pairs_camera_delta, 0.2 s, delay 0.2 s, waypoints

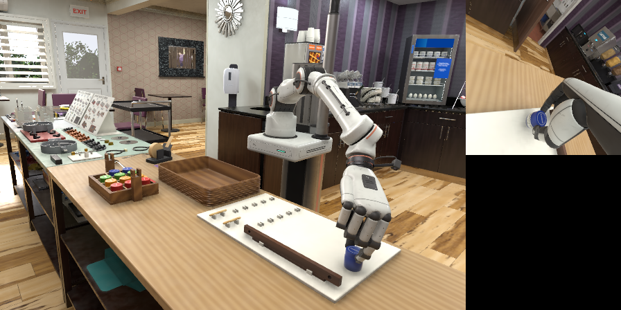R 297 226 766, -24 94 25, 1 26 -97, 19, tips 22 38 177, 22 96 178, 9 61 101, -14 57 90, -30 56 80. Base. Camera 1248, 3 -97 -25

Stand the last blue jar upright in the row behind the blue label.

position x=+1 y=-17 z=-4 rotation rx=+0.5 ry=+0.4 rz=+0.2 grip=-14 thumb thumb_x=+1 thumb_y=+14 thumb_z=-3 index index_x=+2 index_y=-14 index_z=-3 middle middle_x=+0 middle_y=+0 middle_z=-4 ring ring_x=+0 ring_y=+0 ring_z=-4 little little_x=+1 little_y=+1 little_z=-3 | base forward=+0 left=+0 turn_left=+0.0
